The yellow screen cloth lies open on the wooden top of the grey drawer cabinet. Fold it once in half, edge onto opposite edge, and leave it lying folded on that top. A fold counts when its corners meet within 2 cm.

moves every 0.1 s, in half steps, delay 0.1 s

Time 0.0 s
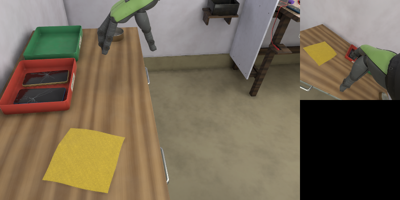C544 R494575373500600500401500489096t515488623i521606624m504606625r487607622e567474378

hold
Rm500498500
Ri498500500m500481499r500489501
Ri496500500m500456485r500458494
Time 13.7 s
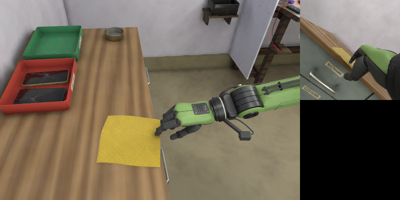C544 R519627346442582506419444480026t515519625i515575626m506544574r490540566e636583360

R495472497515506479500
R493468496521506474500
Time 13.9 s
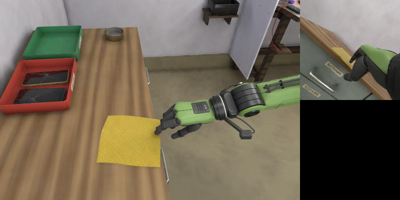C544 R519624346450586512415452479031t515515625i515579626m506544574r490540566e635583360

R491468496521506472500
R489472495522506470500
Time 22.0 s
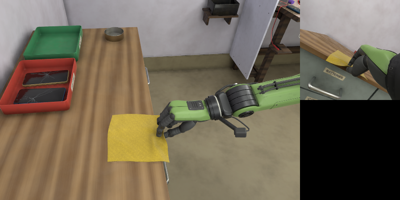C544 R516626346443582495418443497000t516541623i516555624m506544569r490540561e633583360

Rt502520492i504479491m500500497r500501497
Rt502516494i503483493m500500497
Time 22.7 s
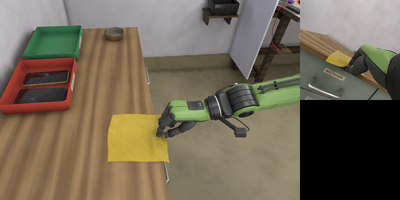C544 R516626346443582495418443497000t515540624i516554625m506545563r490542556e633583360

Rt500504499i501496499m500500501r500500501
Rm500500502r500500502
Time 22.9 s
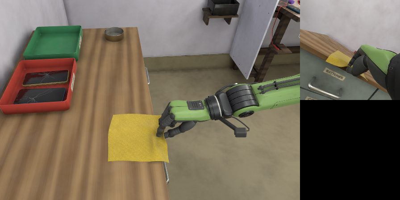C544 R516626346443582495418443497000t515539624i517555625m506545564r490543557e633583360

hold
R498496500500502498500i500495498m500500502
R494482499502504490500t500505498
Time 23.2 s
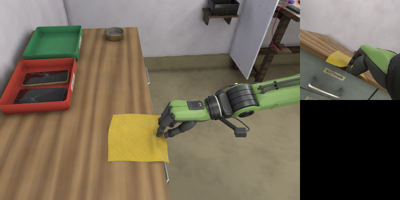C544 R516625346444582495418443497000t515540624i516555625m506545565r490543557e633583360

R486470497506508483500i501495498
R480464497508512477500
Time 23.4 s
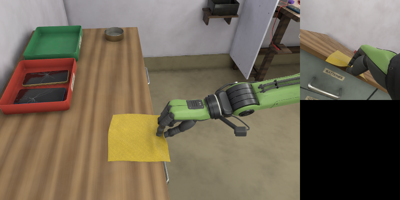C544 R515623346448586498414448499000t515540624i516555625m506545565r490543557e632583360

R476468496510514474500
R474474496511514470500
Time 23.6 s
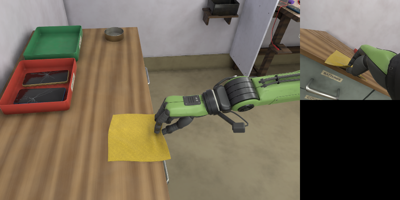C544 R513620346454589502411454501000t515540624i517554625m506545566r490543557e628584358

R478480497510510474500
R488488497506506485500
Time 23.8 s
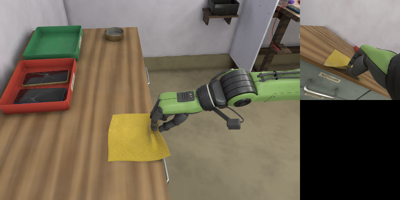C544 R511618346464593507407464504000t515540624i517554625m506545566r490543557e622585356

hold
R502500500500500500500
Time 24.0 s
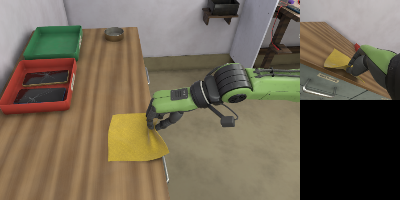C544 R510617346469595509405468504000t515540624i517554625m506545566r490543557e620585355

hold
hold
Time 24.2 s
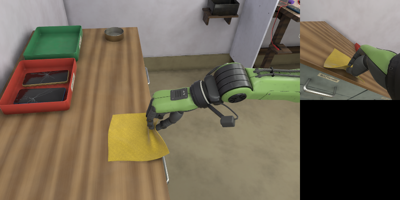C544 R510617346468594509405468504000t515540623i517554625m506545566r490543557e621585355

hold
R486492499505504487500
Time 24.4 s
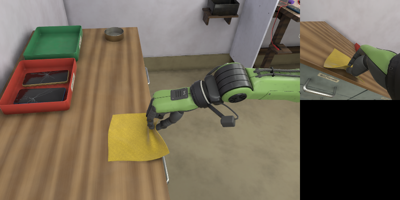C544 R510617346468594509405468504000t515540623i517554625m506545566r490543557e621585355

R474484498510506474500
R466482496510504467500
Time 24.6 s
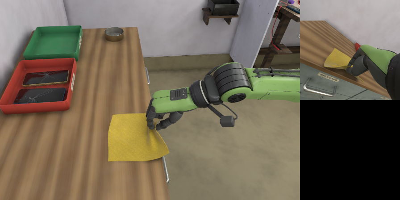C544 R508615346477597513403476505000t515540623i517554625m506545566r490543557e614585352

R468488496508504465500
R467488498507502463500
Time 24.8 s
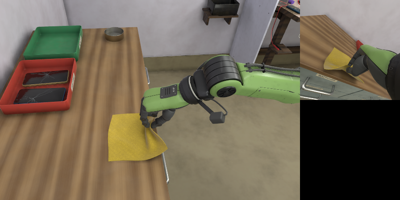C544 R506615346486598515401485506000t515540623i517554625m506545566r490543557e605584349

R469490499507500463500
R467496498504498464500
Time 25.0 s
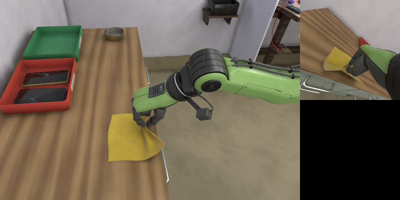C544 R503613346500598518400499506000t515540623i517554625m506545566r490543557e595582346

R466500498504496464500
R463504499503494464500
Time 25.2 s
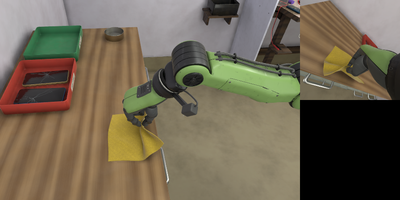C544 R499613345516597520401516505000t515540623i517554625m506545566r490543557e586578343

R461508499500494465500
R459514500498496467500
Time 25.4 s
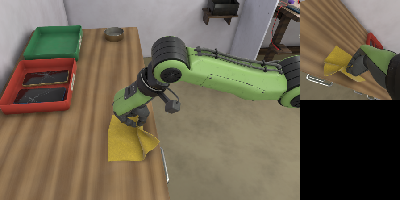C544 R496614346526595520403526503000t515540624i517554625m506545566r490543557e577572340

R459520499495496468500
R467524500495498476500
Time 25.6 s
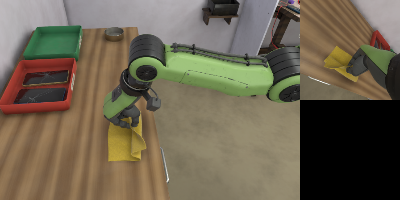C544 R491616345540590519408540501000t515540624i517554625m506545566r490543557e567564338

R475526500495498485500
R485526501496500491500
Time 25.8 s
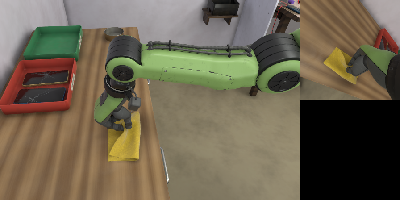C544 R489618345544588518411545500000t515540624i517554625m506545566r490543557e561557337

R490522500
R496516499
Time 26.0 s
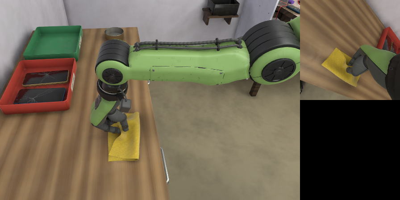C544 R488620345547587517412548499000t515540624i517554625m506545566r490543557e558553336

R498506500500500500500
hold
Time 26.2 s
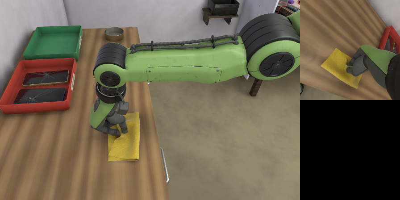C544 R488622345547587517412548499000t515540624i517554625m506545566r490543557e557552336

R500500500
hold
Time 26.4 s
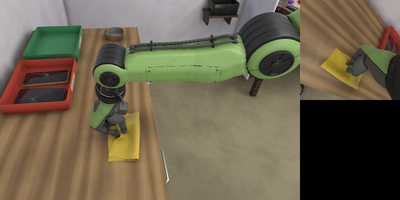C544 R488622345547587517412548499000t515540624i517554625m506545566r490543557e557552336

hold
hold
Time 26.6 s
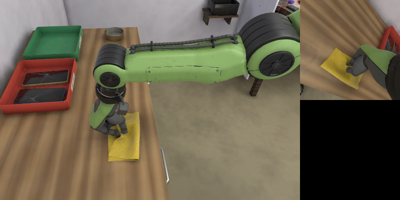C544 R488622345547587517412548499000t515540624i517554625m506545566r490543557e557552336

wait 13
R498500500
R496498499t500504499i500497499m500499501r500499502
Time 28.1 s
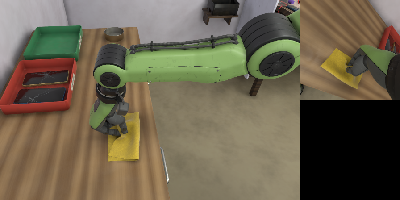C544 R488622345547587517412548499000t515540624i517554625m506545566r490543557e557552336

R494498499498500500500t500499500i499501500m500500502r500498504
R492498498t500494501i499506501m500499507r500499505
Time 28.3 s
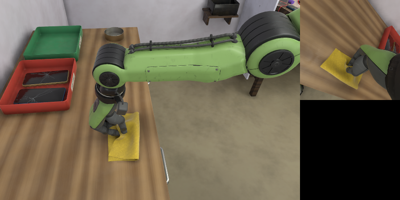C544 R487622345547587516412548499000t515539624i516555625m506544567r490541560e556551336

R490496500498502500500t500492501i499507501m500500505r500499506
R492496500m500501504r500499505
